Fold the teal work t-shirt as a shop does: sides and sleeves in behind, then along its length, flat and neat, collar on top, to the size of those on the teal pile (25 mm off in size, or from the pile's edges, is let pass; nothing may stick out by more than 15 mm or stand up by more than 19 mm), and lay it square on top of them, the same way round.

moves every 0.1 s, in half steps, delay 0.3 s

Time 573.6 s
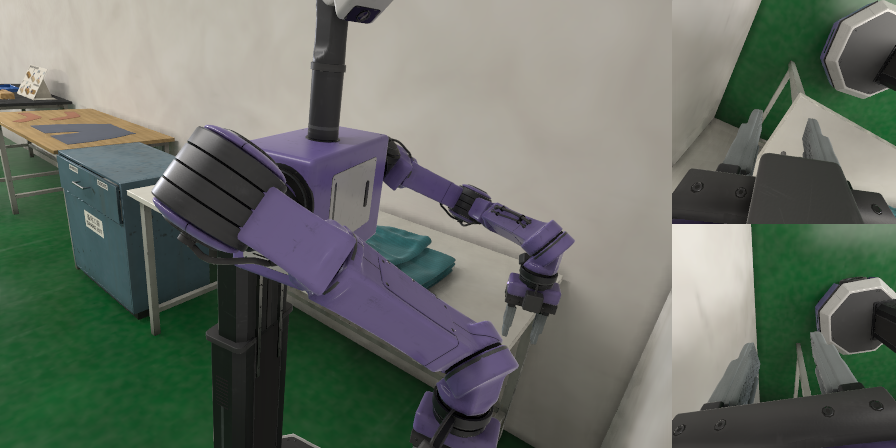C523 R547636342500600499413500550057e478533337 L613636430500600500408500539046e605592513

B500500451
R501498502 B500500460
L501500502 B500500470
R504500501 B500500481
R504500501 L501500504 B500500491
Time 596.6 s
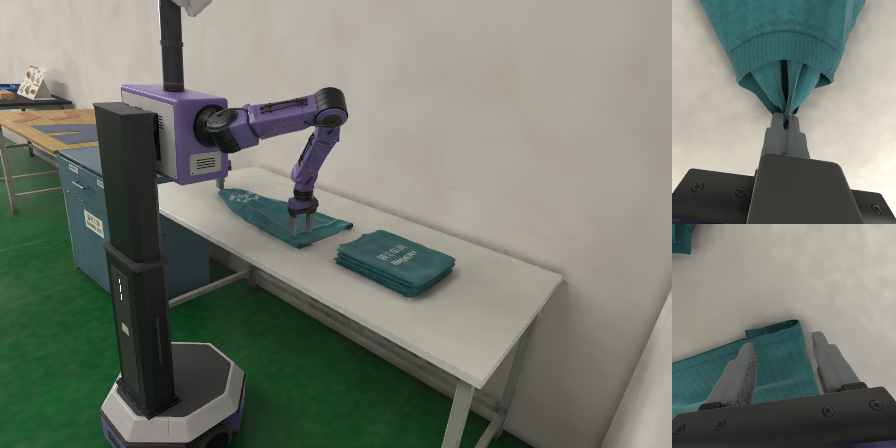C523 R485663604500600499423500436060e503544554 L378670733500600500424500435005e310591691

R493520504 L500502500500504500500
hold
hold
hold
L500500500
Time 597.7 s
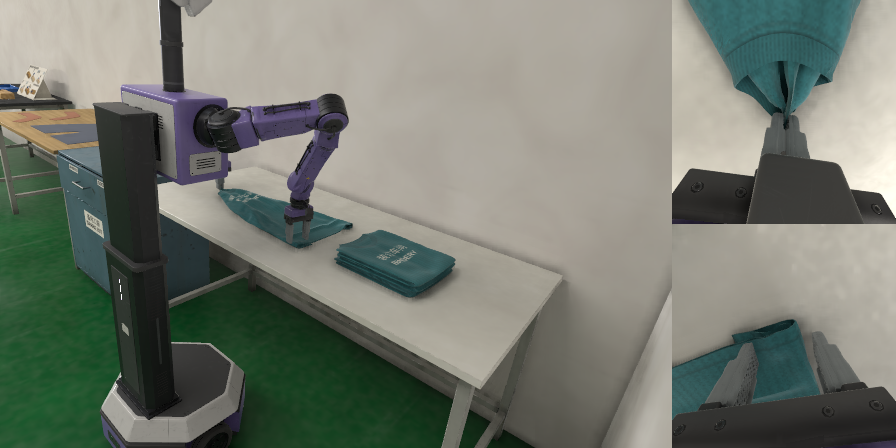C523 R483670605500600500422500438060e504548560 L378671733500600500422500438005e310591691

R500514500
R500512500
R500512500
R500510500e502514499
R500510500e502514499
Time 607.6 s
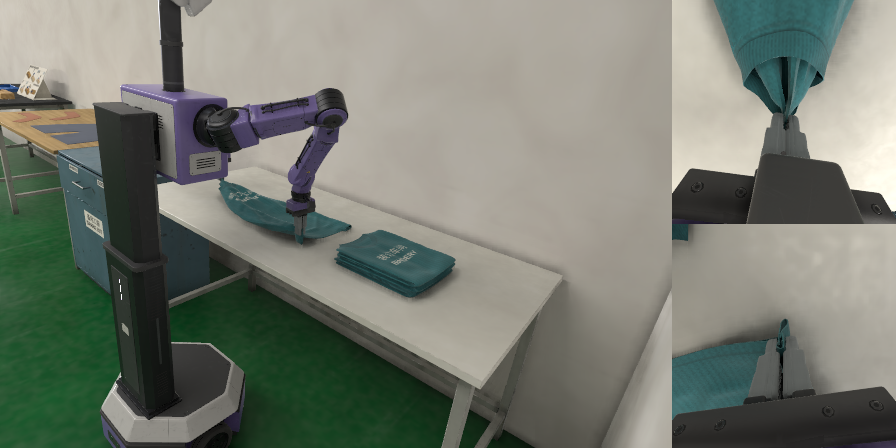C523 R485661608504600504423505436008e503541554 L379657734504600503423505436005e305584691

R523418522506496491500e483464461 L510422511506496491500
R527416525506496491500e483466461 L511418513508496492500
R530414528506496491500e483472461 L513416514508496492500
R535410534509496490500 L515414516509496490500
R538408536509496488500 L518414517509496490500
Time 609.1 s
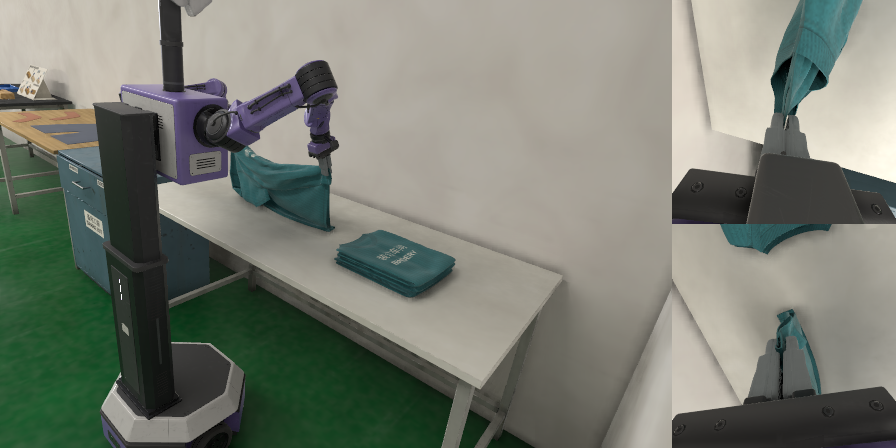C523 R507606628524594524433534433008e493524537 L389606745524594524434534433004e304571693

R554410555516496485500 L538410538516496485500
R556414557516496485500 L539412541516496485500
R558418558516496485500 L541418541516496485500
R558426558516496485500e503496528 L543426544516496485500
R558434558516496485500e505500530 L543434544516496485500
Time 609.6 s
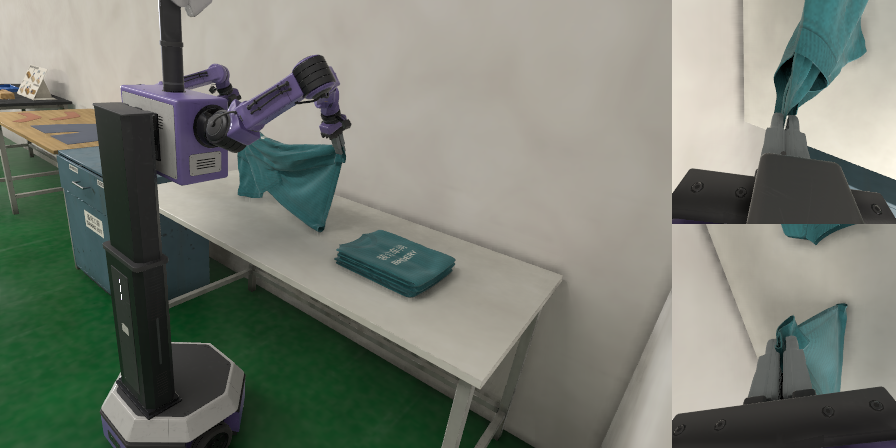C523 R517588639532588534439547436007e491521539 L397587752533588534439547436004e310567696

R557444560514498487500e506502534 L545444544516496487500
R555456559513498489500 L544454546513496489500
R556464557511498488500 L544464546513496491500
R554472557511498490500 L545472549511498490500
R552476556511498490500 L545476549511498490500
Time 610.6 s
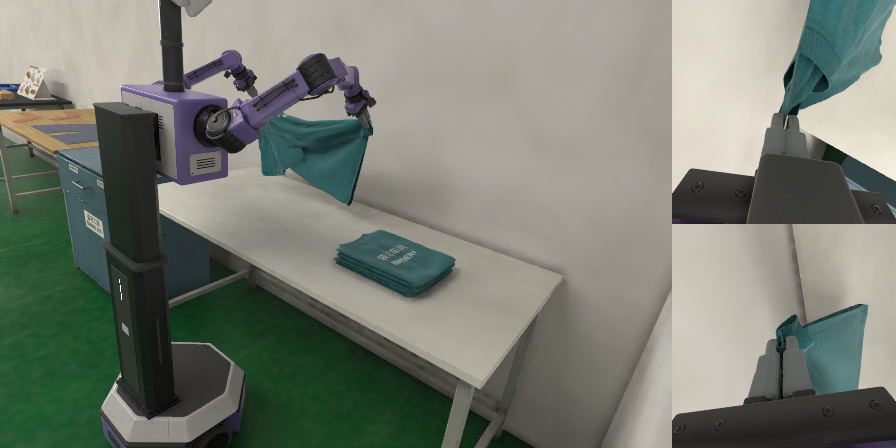C523 R540568663543576550450565443007e493522557 L415568771543575549450566443004e330563702

R540494545505500495500 L535492540505498495500
R537496540505500495500 L532494537505498497500
R532498535505500495500 L529496532505498497500e546494499
R523498522e504520524 L519498521e533500498
R512498511
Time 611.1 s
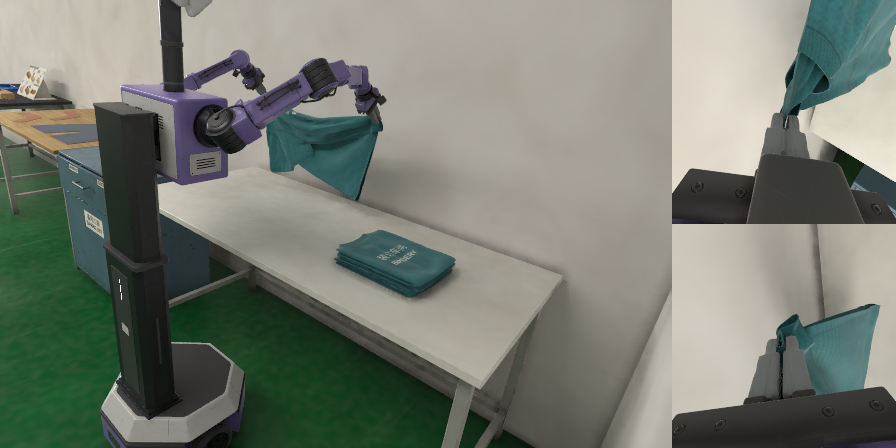C523 R549566673544573553453569445007e493526568 L423565780545572552453569445004e341561702

L501498502502500499500
hold
hold
hold
L500500500
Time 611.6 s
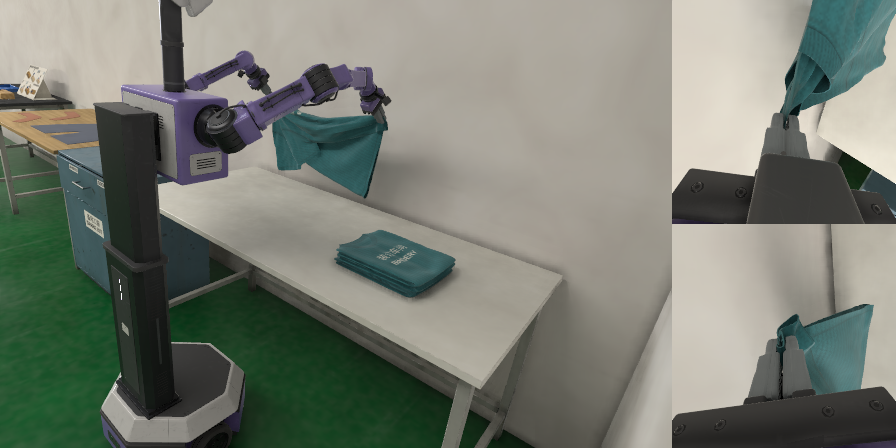C523 R553566677545571554454570446007e493528571 L427565784546571554454571446004e345561702

hold
hold
hold
hold
hold
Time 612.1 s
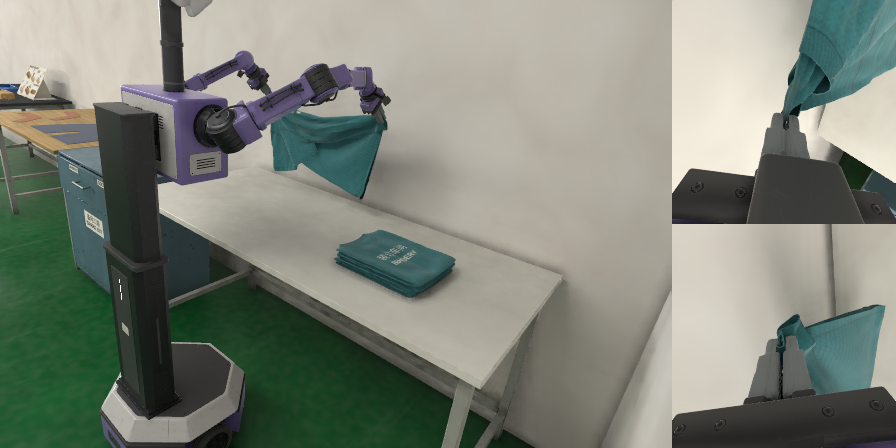C523 R553566677546571554454571446007e493528571 L427565784546571554454571446004e345561702

hold
hold
hold
hold
hold
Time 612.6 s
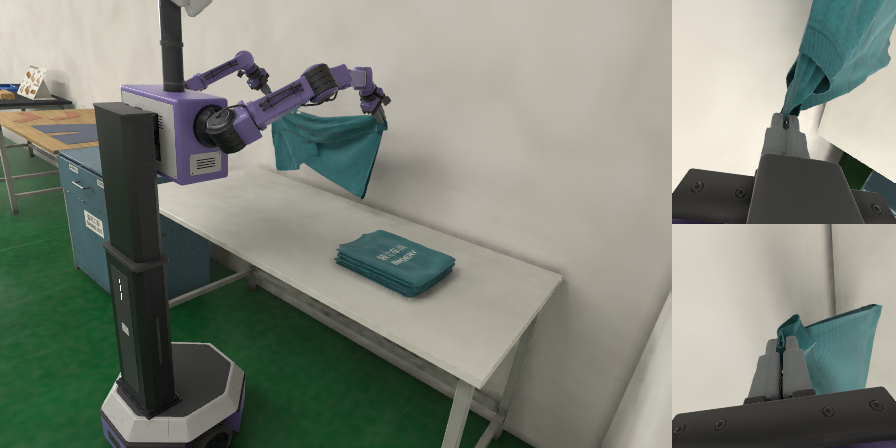C523 R553566677546571554454571446007e493528571 L426565784546571554454571446004e345561702

hold
hold
hold
hold
hold
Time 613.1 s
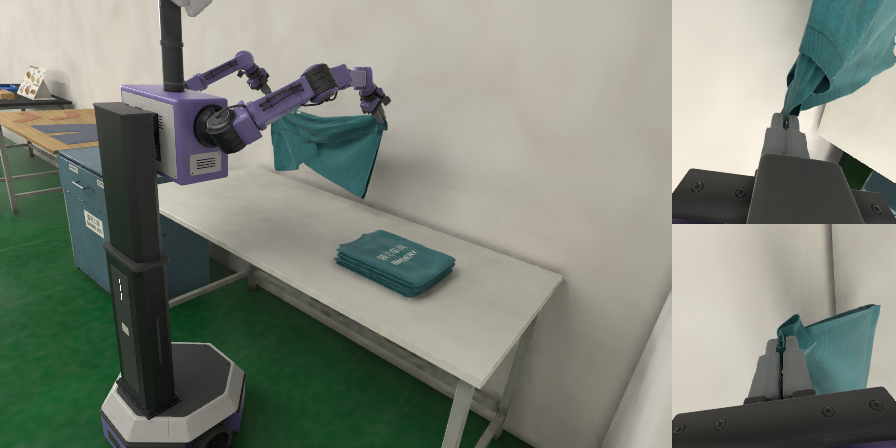C523 R553566677546571554454571446007e493528571 L426565784546570554454571446004e345561702

hold
hold
hold
hold
hold
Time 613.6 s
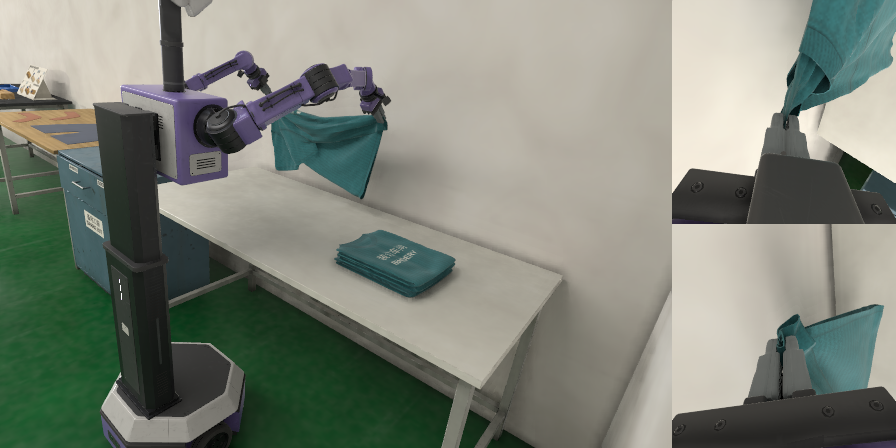C523 R553566677546571554454571446007e493528571 L426565784546570554454571446004e345561702

R500502498 L500500500
R500512498 L500512500
R499526498 L498526500
R499538498 L499540498498500500500
R497546497500500502500 L497546497498500501500
R495550495498500501500 L495550495
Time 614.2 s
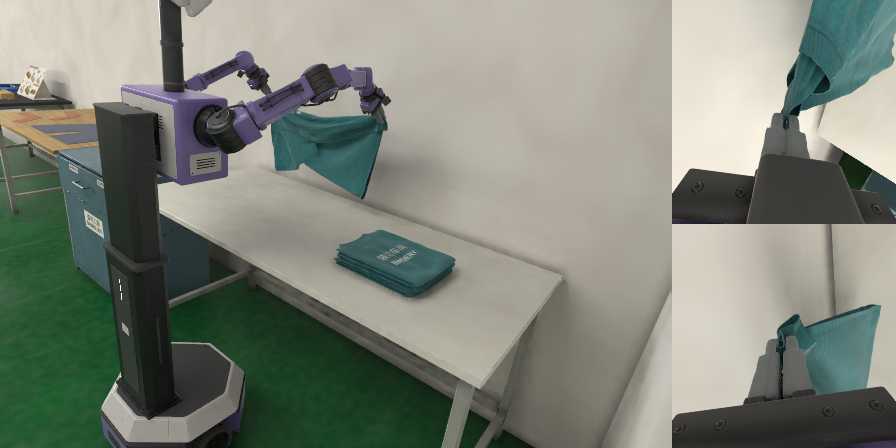C523 R553567677546571554454571446007e494529571 L427566784546571554454571446004e344561702

R494554492498500501500 L494552492
R492556490498500501500 L492556490498500501500e479526501
R491558487497500503500 L491558487e479530501
R487560484 L487560486497500503500
R484562482497500503500 L484562483497500503500
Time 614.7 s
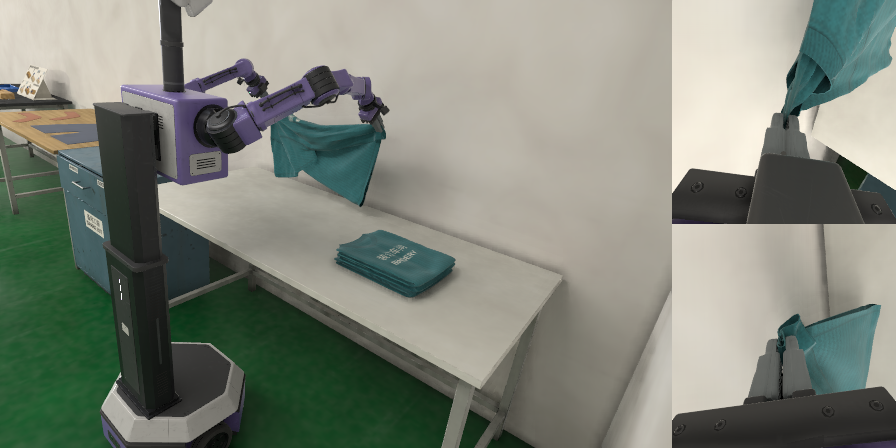C523 R552577676545572553453570445007e495530570 L426576783545571553454570446004e340566702

R479562476495500503500 L479562476495500505500
R473562468495500505500e509502480 L473562468495500505500
R466562463495500505500e509500473 L467562461493500504500e451524492
R462564455494500507500 L461564457493500504500
R460564453492500506500 L460564455492500506500
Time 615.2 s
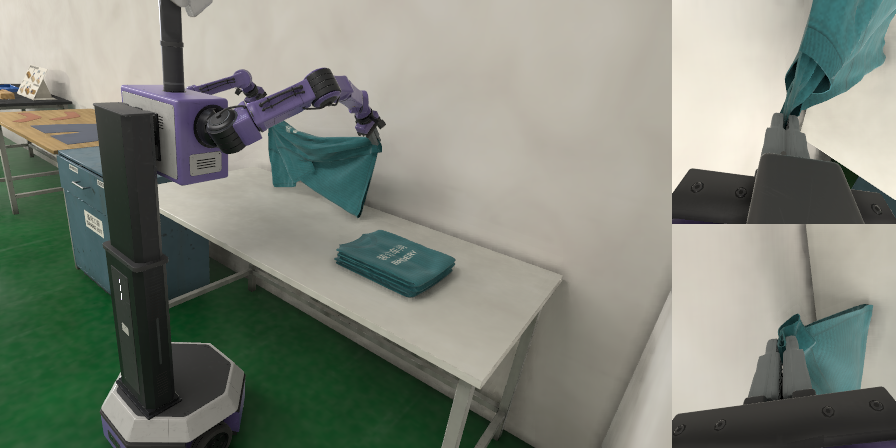C523 R549590673543574551452567443007e496531568 L423589780543574551452567444004e334571702

R458564452492500506500 L458564452492500506500
R456562452492500506500 L457564450492500506500
R455564449492500508500 L455566449490500506500
R452564445490500508500e504502474 L452566447490500508500e447510482
R450566444490498508500 L452564445490500508500
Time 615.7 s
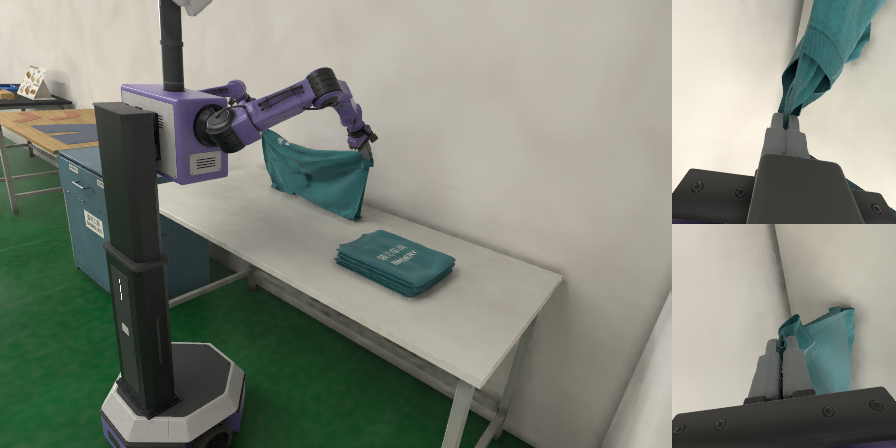C523 R542603664540578548449563441007e497530562 L415602771540578548450563441004e322574699

R449566442490498508500 L451564442490500508500
R449566442490500508500 L449564442489500510500
R449564440489500510500 L447566439489500510500
R447566439489500510500 L447566439489500510500
R447566439489500510500e507510481 L447566439487500509500
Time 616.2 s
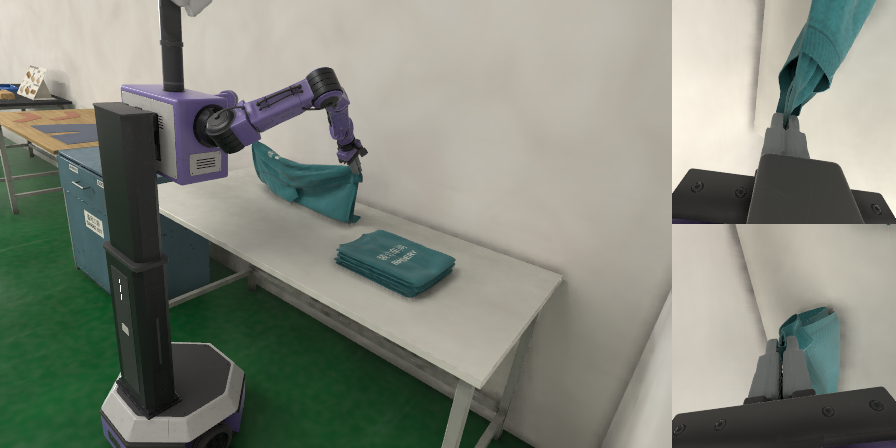C523 R532617653536583543447556437007e498530557 L405615760536583543447556437004e311575695

R447566441487500509500e508512485 L447566439487500509500
R449566442487500509500 L449566442487500509500
R449566442487500509500 L449568442487500509500
R449566442487500511500 L451566442487500511500
R449564442487500511500 L449566442487500511500
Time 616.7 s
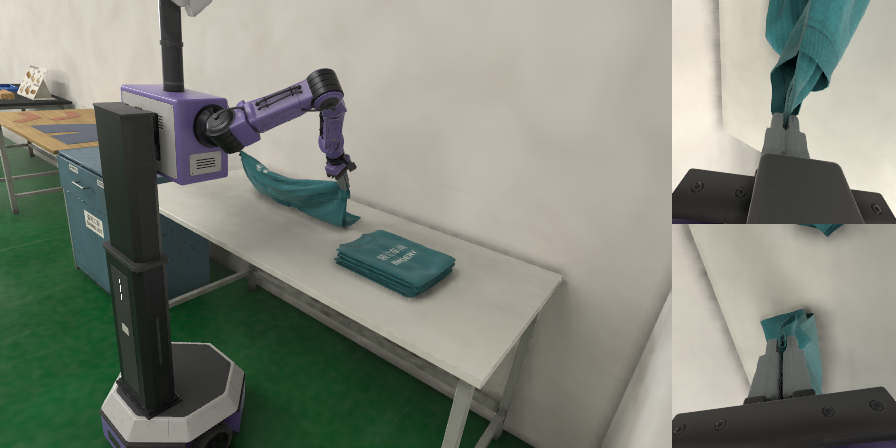C523 R521630641530588536443547433007e499532554 L394629747531588536443548433004e301573691

R451564442487500511500 L450564444487500511500
R450562444487500511500e509520496 L450562444487500511500
R452560445487500511500 L452560445487500511500
R454558445487500511500 L452558447487500511500
R454556447487500511500 L454556447485500511500
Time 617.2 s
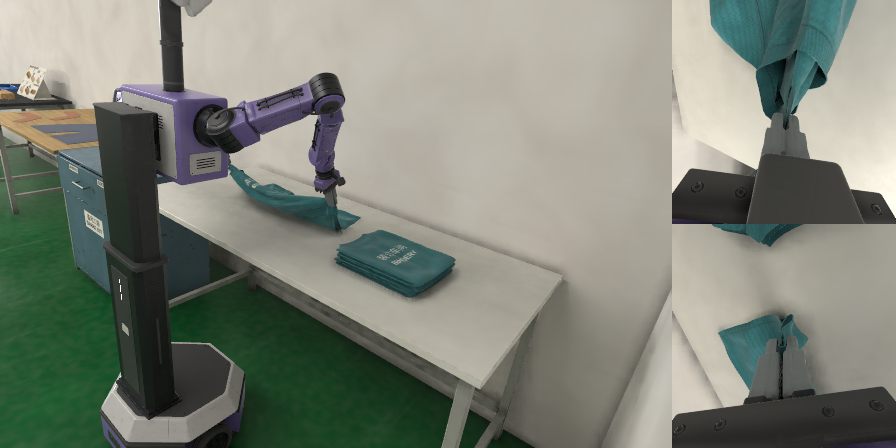C523 R510644629524593528440537429007e500535553 L384643736524593529440538429004e295572687

R454554447487500511500 L455554449485500511500
R455552449487500511500 L455554449484500513500
R457550450486500513500 L457550450486500513500
R458548452484500513500e507522512 L458548452486500513500
R460546453484500513500 L460546455484500513500
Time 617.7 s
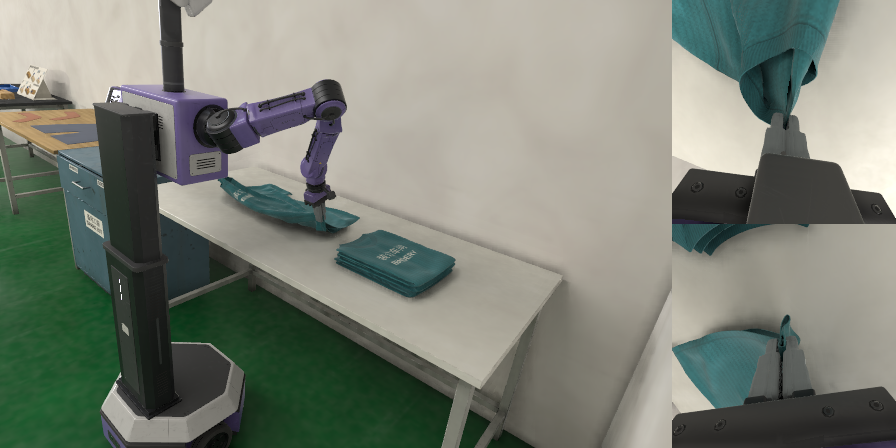C523 R501656618516597519438525426007e502539554 L374655725517597520438526426004e292571685

R462542455484500513500 L462542455484500513500
R463538458484500513500 L463538458484500513500
R465532460487500511500 L465532460487500511500
R467528461489500510500 L467528461487500509500
R466522463492500508500 L466522463489502510500
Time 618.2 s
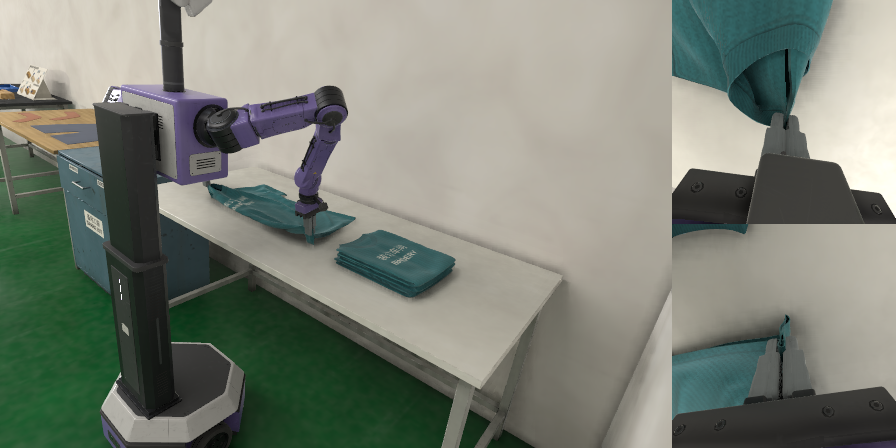C523 R492665609508599509436512424007e503543557 L366665715508599510436513424004e291572684

R468518465492500506500 L468518463492502508500
R469514467492500506500e502512499 L470514465494500507500
R474512471 L475512469495500505500
R483508479497500503500 L482508481
R491504487 L490504489
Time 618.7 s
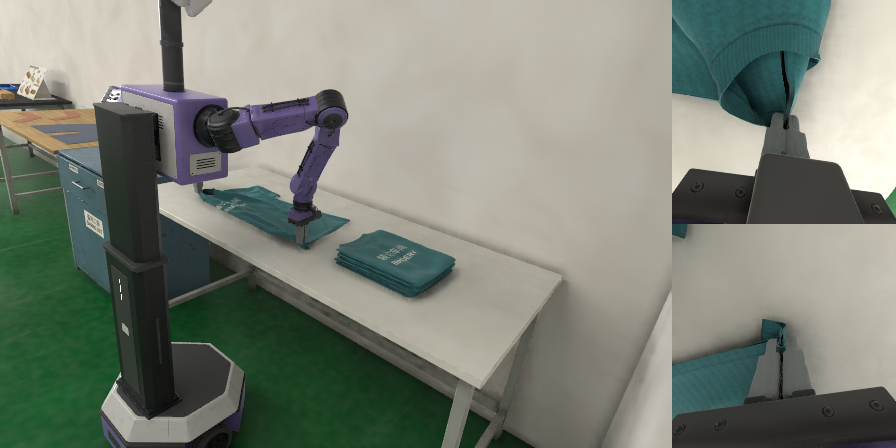C523 R485671601502600502435503424007e503545559 L359670707502600502435503424004e290571683

hold
hold
hold
hold
hold
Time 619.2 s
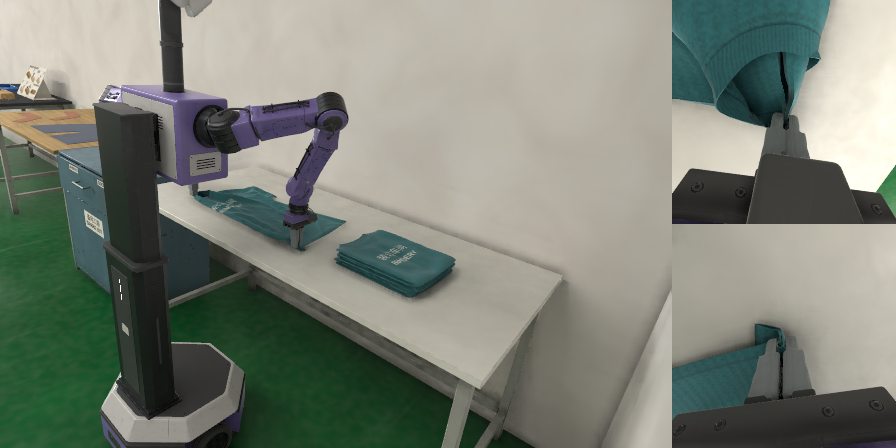C523 R482672598500600500435500424007e504546558 L356671704500600500435500424004e289571682

hold
R500500500500500500508 L500500500500500500515
L500500500500500500507
hold
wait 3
R500498500500500500511 L500498500500500500512
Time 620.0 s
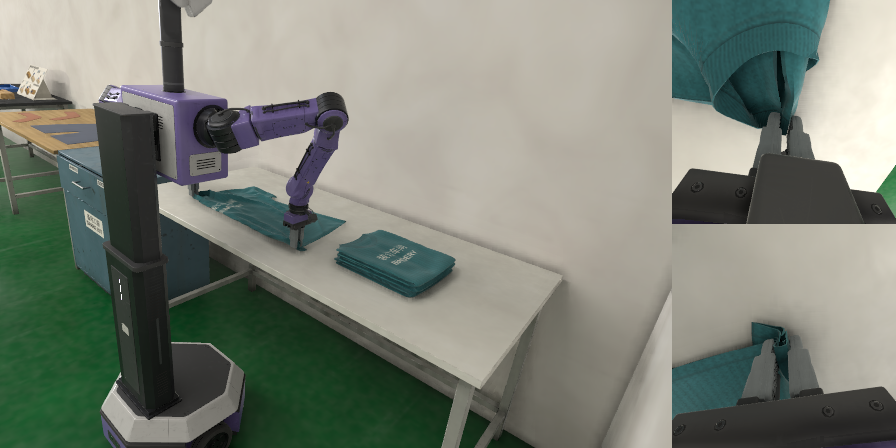C523 R482672598500600500435500424015e504546558 L356671704500600500435500424011e289571682

R500496500 L500496500
R500484500500500500511 L500490500
R501470502 L500480500
R504454507500500500504 L502472500
R505446512 L501466502
R510446517500500500504 L503462505500500500504
R514456524e490474491 L505460505
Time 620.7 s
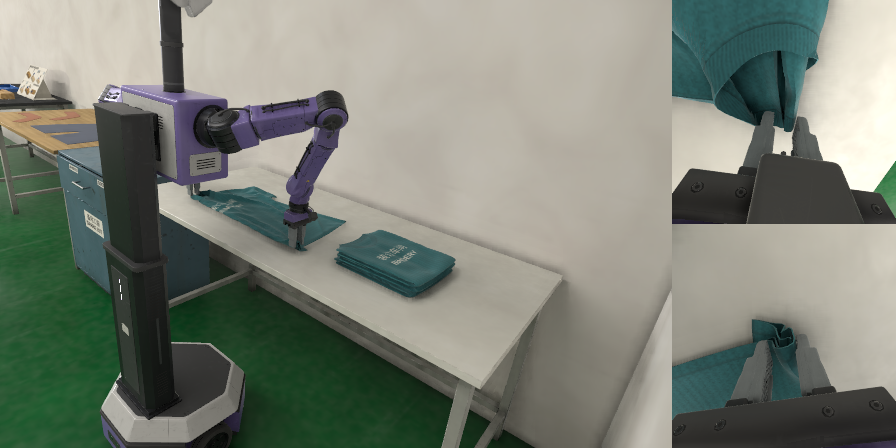C523 R483669598500600500435500424032e503543556 L356669704500600500435500424023e288570681

R523466539498498500505e495486503 L508462508500500500504
R531476555498496500500 L510464511500498500500
R538480571500492500505 L519470515500494500507
R544484587500490500500 L530472522500490500500
R549486599500488500505 L541476527500484500507
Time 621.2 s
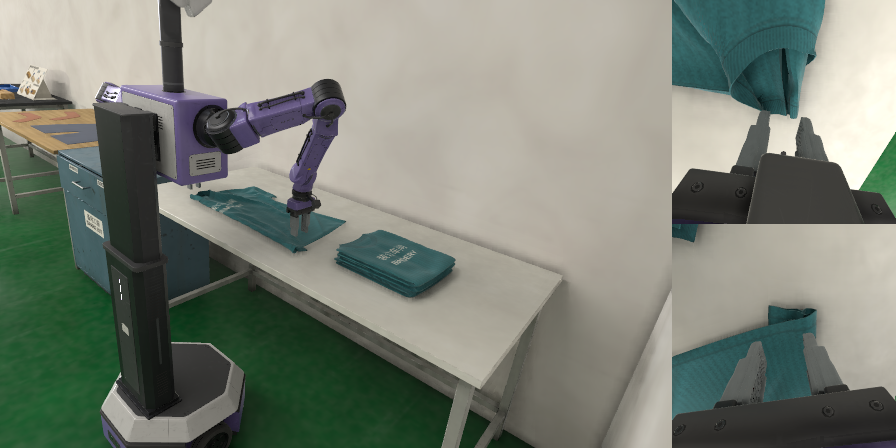C523 R486659603500600500436500423041e501537555 L357661705500600500435500424031e287567680

R552488604500488500500e501530552 L548480531498480500500
R552492604502488500503 L552484532500480500504
R550498597502490500500 L550490531500480500500
R547504592502492500503 L546498530500484500503
R546510586500492500500 L540506529500486500500
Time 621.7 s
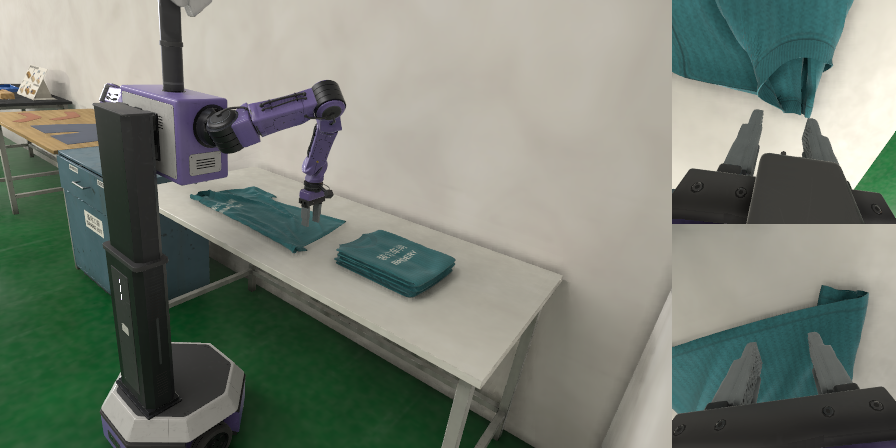C523 R495656622500600499442499419054e501541565 L364656710500600500443500418049e292570684

R543514583500492500500 L538512528500488500503
R541518576500492498500 L535516525500488500500
R536520569502494499503 L533520525500490500500
R534520562502494499500 L530522522500490500500
R529520555 L526522519
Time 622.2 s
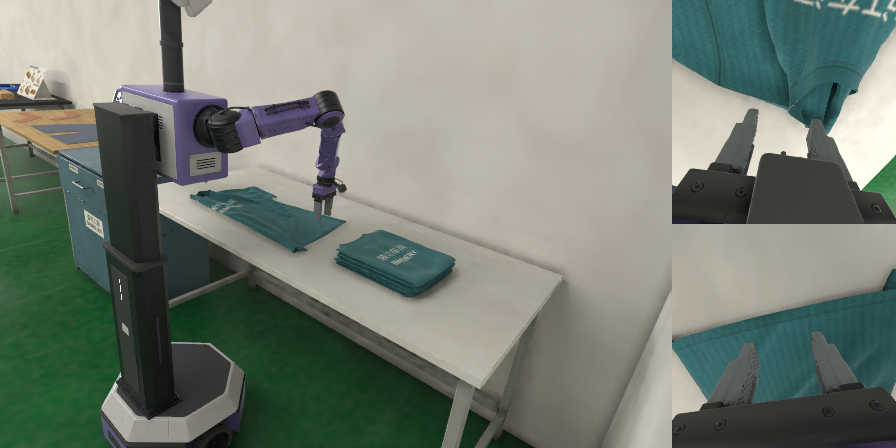C523 R505658640499600499447499415057e500550578 L373657716500600500452500412055e299575689

R527520548500496498500e487546534 L521520516502494500500e524520510
R519516538 L516516510e517516506
L509510506e508512502
L505504503500498498500
L500502500
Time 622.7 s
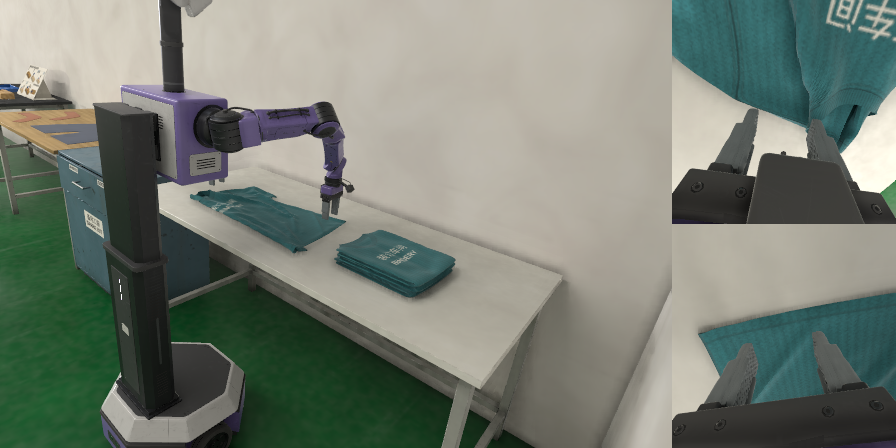C523 R511662652499600499450499413060e497559586 L379661720500600500458500409055e305579692

hold
L500500500500500500500
R500502500
R500508500 L500508500
R500518500 L500518500
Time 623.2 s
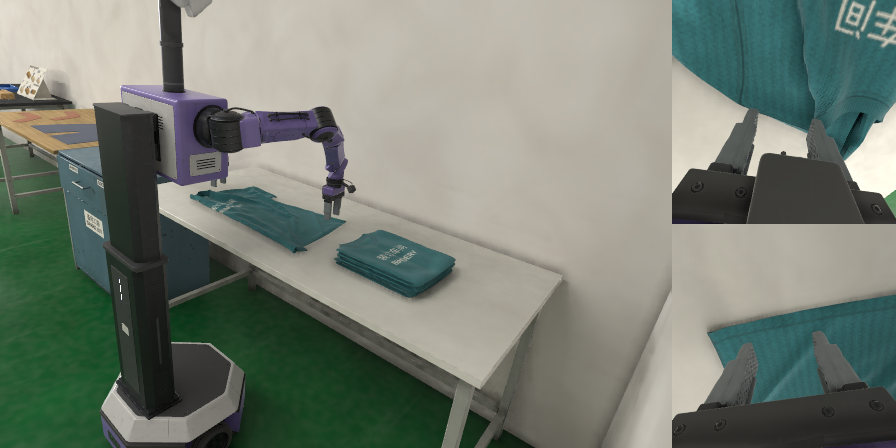C523 R512663654500600500450500413060e497560587 L380662721500600500459500409055e306579692

R502528500 L500530500
R502536500 L500538500
R502542500 L500544500
R502542500 L500544500
R500538498 L500540500
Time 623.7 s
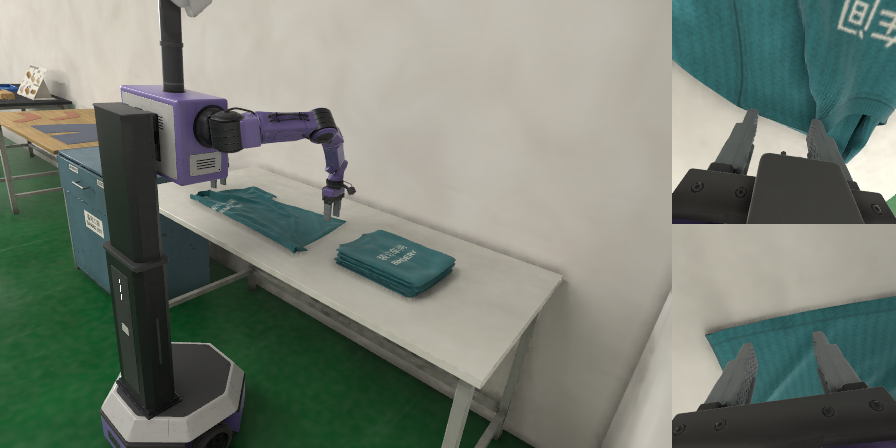C523 R512666654500600500450500413060e496563588 L380665721500600500459500409055e307581693

R500530500 L500532500
R500520500 L500520498
hold
hold
hold
